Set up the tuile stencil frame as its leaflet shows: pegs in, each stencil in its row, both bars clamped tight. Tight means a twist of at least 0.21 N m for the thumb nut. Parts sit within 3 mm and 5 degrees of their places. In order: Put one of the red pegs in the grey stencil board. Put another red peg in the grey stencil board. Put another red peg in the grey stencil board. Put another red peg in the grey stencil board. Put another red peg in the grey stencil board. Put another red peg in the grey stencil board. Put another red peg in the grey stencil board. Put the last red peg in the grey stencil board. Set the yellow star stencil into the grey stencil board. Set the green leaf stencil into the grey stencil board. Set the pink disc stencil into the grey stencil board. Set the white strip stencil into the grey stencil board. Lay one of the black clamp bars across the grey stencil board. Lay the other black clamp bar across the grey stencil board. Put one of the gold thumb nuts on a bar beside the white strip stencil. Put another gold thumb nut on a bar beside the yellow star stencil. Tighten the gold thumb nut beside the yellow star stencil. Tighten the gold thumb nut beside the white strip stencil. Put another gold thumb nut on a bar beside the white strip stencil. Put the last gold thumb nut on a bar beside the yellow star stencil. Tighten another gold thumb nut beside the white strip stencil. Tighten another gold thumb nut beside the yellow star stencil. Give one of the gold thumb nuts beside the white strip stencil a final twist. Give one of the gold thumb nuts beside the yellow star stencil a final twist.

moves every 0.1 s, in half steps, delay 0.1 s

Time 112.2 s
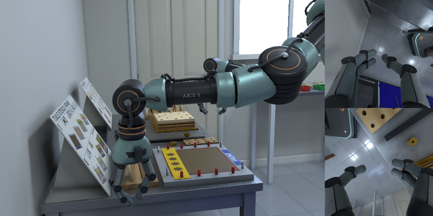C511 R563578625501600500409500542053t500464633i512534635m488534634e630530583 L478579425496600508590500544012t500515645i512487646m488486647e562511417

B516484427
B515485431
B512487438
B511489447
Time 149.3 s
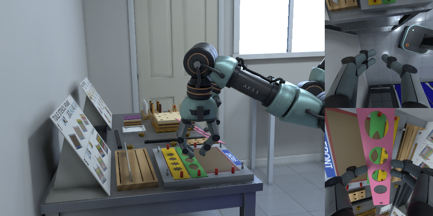C511 R532573525470595493409469473046t500468630i512531631m488531632e627540515 L520561437494598517600507495012t500515645i512487646m488486647e594533414

R524568515510520454500 L525510409478524513500
R518572511507514466500 L524508437484516505500
R512564504505506484500 L515502472492506502500
R508550502502502494500 L508500492
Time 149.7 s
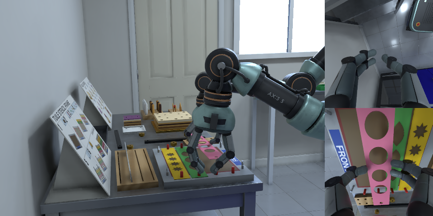C511 R537588528500600501401500486046t500468630i512531631m488531632e617533517 L524563419487599504597514479012t500515645i512487646m488486647e601540403

R504528502
hold
R502498500
hold
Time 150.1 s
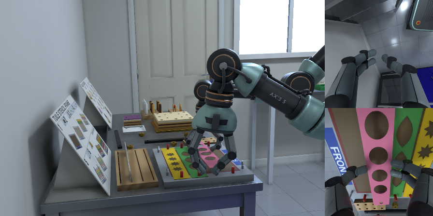C511 R537593529501600501401501486046t500468630i512531631m488531632e616532517 L524563419487599503597514479012t500515645i512487646m488486647e602541402

hold
R504500504500502502500
R506502508500504504500
R506506508500502504500
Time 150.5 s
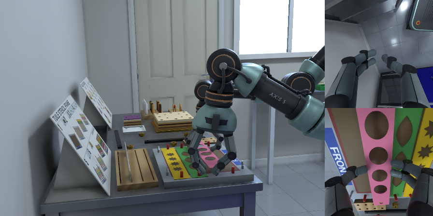C511 R537593529500600502401500487046t500468630i512531631m488531632e616532517 L524563419487599503597514479012t500515645i512487646m488486647e602540402

R504508504
R502510500 L502498500
R502510498
R502510500
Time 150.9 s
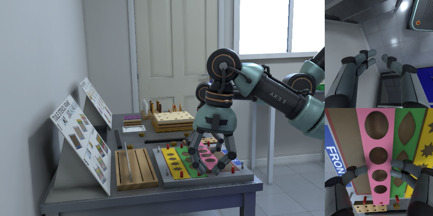C511 R537596530498600501401499487046t500468630i512531631m488531632e617533518 L524563419487599503597514479012t500515645i512487646m488486647e602540402

R504510500
R504508500
R504510500
R502510500
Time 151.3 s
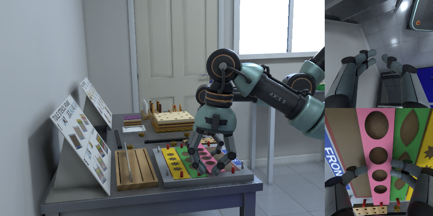C511 R537598530498600501401499487046t500468630i512531631m488531632e617533518 L524563419487599503597514479012t500515645i512487646m488486647e602540402

R502510500
R502508500
R502508500
hold
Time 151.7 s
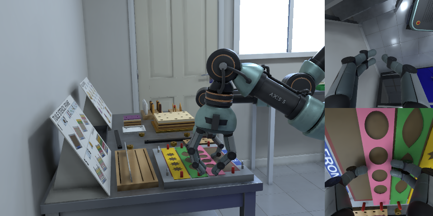C511 R537600530499600501401499487046t500468630i512531631m488531632e617533518 L524563419487599503597514479012t500515645i512487646m488486647e602540402

R504498500
Ri500496499m500495498
R502498500
hold
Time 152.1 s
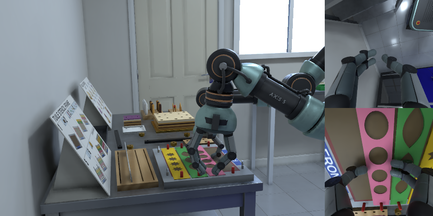C511 R537601530498600501401499487046t500468630i512531631m488531631e617533518 L524564419487599503597514479012t500515645i512487646m488486647e602540402

hold
hold
Rt500504498i500497499m500497498 L499502484502494500500
Rt500501500i500499500m500499500 L495506462502486500500
Rt500499501i500501500m500501500 L488514428504474498500
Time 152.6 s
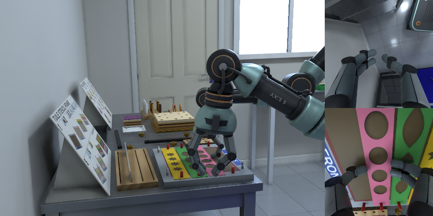C511 R537601530498600501401499487046t500468630i512531631m488531631e617533518 L524564417487599503597514482012t500515645i512487646m488486647e602540401

R502492498t500498504i500503502m500503502 L483518403506466496500
R502476498t500497504 L480522385506460496500
R502454498t500498502i500504504m500504504 L480524381506456496500
R504424500i500502502m500502502 L480524381506456496500
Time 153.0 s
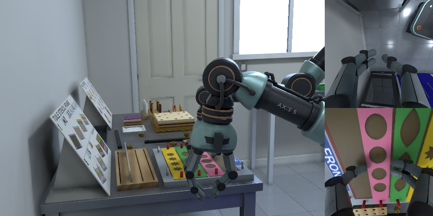C511 R537598529498600502401499487051t500465634i512533633m488533633e617533518 L519568397488599504599511507012t500515645i512487646m488486647e601537384

R504400502 L480522379506456494500
R502410502498500498500 L480522383506458494500
R502436502t500499500 L480522383506456494500
R502468502 L478522385504458494500
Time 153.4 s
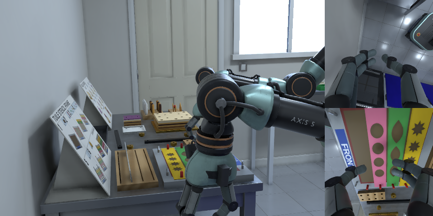C511 R537580529499600501401499487053t500465634i512535635m488535634e617533517 L515574372492599506592505538012t500515645i512487646m488486647e599530368

R502488502498500498500 L481520397504462494500
L487514420502470496500
L494508450500482498500
L499502476500490500500
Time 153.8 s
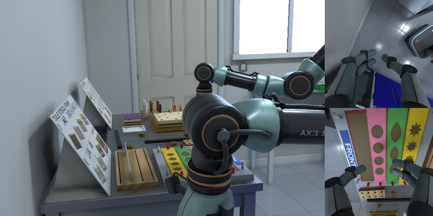C511 R537578529500600500401500487054t500464634i512535635m488535634e616532518 L511578352495600507580500560012t500515645i512487646m488486647e593521363

hold
hold
L502496502498502500500
hold
